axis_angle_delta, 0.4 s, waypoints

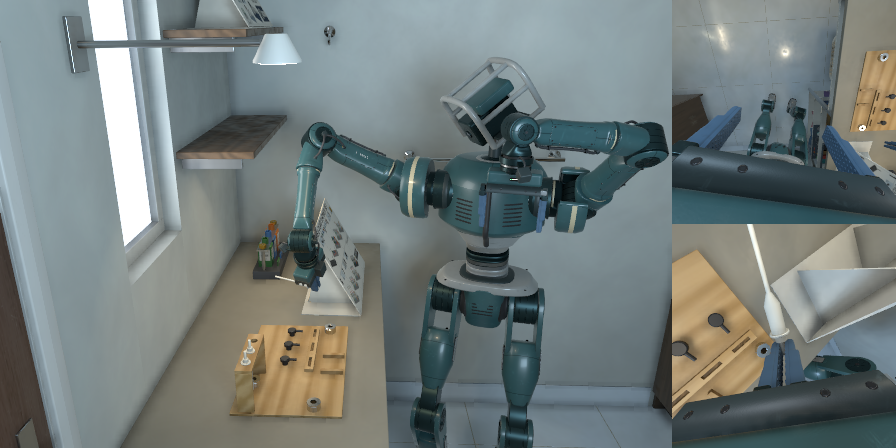R 250 -465 955, -50 -2 -87, -86 10 50, 6. L 411 68 1261, 0 0 -100, 0 -100 0, 110. Base. Camera 1644 100 1683, -89 -32 -34, -33 94 -1

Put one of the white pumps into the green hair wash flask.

right position: -6.0 -9.5 10.7; rotation: 0.23 0.65 0.73 29.1; gripper: 0.0
left position: 0.0 0.0 0.0
